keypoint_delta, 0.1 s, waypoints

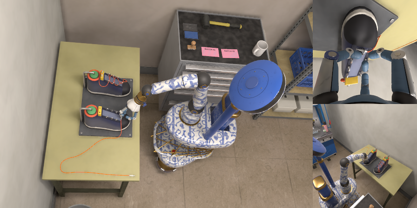R 106 1838 802, -47 82 -32, 3 -35 -94, 19, tips 0 -17 133, 16 9 133, -15 9 132. Base. Camera 1962, 15 89 44, 99 -17 0

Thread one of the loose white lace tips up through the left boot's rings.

R500501500500497496500500504t500505504i499499500m500499500 B500500500
